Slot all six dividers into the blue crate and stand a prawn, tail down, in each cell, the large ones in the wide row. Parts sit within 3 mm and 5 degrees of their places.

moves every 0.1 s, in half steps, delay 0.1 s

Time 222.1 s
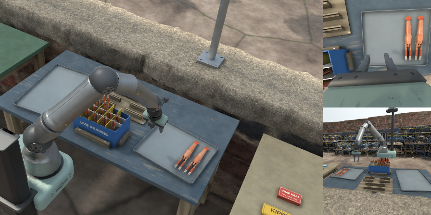C542 R530817558517594529587499451043e472698498

R574544452534500482500
R574544452534500482500
R574544452535502481500
R573546453535502481500
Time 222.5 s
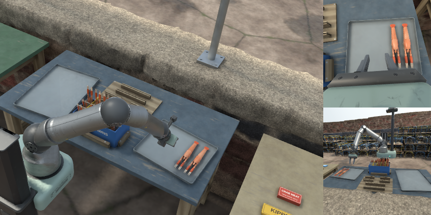C542 R547827548529581550587500451046e484712475

R570548453532502481500
R557546461524502487500
R539540471514500494500
R521530484506500497500
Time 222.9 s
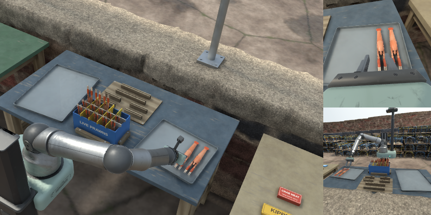C542 R560836538538566565586500449046e490741447

R508518494
hold
hold
hold
hold
